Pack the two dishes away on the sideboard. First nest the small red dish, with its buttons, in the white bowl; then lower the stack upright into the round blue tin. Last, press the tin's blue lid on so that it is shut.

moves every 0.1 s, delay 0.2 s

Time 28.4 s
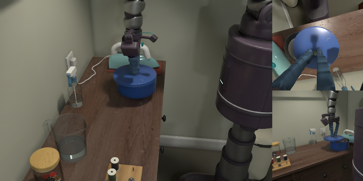C534 R494663532501600501484501401018e521531536

hold
hold
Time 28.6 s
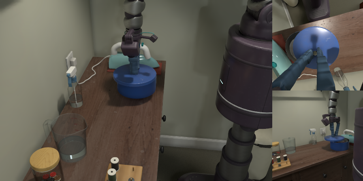C534 R494664534501600502484502401018e521532537

hold
hold
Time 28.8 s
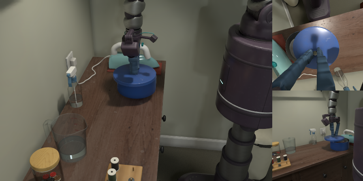C534 R494664534501600502484502401018e521532536

R501498499
hold
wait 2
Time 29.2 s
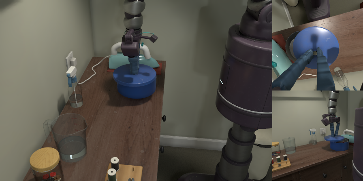C534 R494664534501600502484502401018e521532536

R503499508
R504500517501500500500
